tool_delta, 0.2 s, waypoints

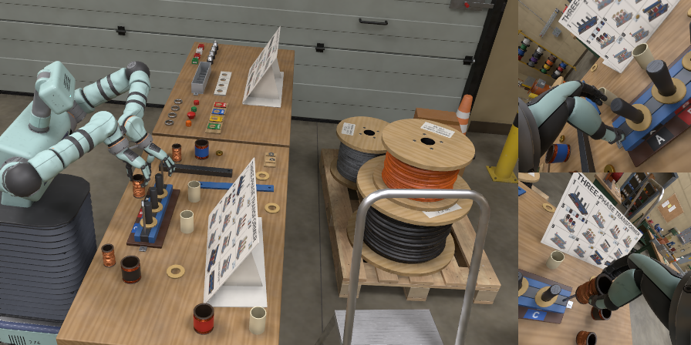R -319 1013 1361, 0 100 0, 91 0 -42, 33, tips 12 15 104, 18 60 105, 3 60 105. L -293 1139 1587, 1 100 0, -100 1 9, 62, tips 13 -2 105, 18 -77 106, 3 -77 105. Base. Camera 2085, 3 58 82, 100 -6 0

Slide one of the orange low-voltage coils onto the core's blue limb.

R516498503500499518486t501513498i499492498m500496499 L458499491499500504504t500502500i500498500m500499500 B500500500
